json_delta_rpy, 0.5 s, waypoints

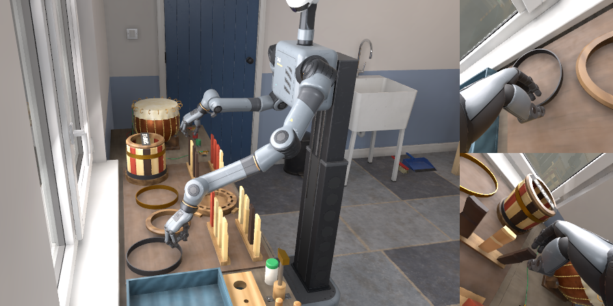R 453 -403 202, -2 -24 -97, 100 -2 -1, 25, tips 17 26 124, 25 68 124, 6 68 124, -13 40 67. L 619 318 60, -20 -6 -98, -94 -25 21, 23, tips 17 -27 123, 25 -66 124, 6 -66 124, -13 -40 67. Base. Camera 794 1618 980, -24 -89 -40, -97 25 3

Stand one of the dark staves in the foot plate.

{"right": {"position": {"x": -0.3, "y": -0.2, "z": 0.1}, "thumb": {"thumb_x": 0.1, "thumb_y": -0.2, "thumb_z": 0.0}, "index": {"index_x": -0.1, "index_y": 0.2, "index_z": 0.0}, "middle": {"middle_x": 0.0, "middle_y": -0.4, "middle_z": -0.1}, "ring": {"ring_x": 0.1, "ring_y": 0.0, "ring_z": -0.1}}, "left": {"position": {"x": 0.6, "y": -3.8, "z": -20.9}, "rotation": {"roll": 0.1, "pitch": -0.3, "yaw": -0.4}, "grip": 0.12, "thumb": {"thumb_x": 1.0, "thumb_y": -10.3, "thumb_z": -3.0}, "index": {"index_x": 0.0, "index_y": 4.1, "index_z": -1.0}, "middle": {"middle_x": 0.0, "middle_y": 5.4, "middle_z": -2.0}, "ring": {"ring_x": 0.0, "ring_y": 0.0, "ring_z": -2.0}}}
